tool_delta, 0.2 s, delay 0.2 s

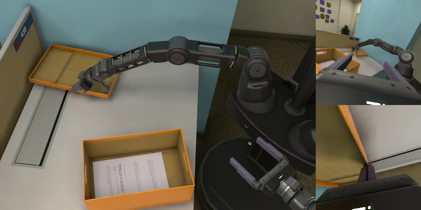R -373 1227 1028, -67 72 16, -24 -1 -97, 3. L 313 920 516, -59 8 80, 80 -7 60, 110. Camera 1264, 2 80 61, 100 -3 0

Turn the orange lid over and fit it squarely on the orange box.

R488526431511504484497 L515492487516492504494
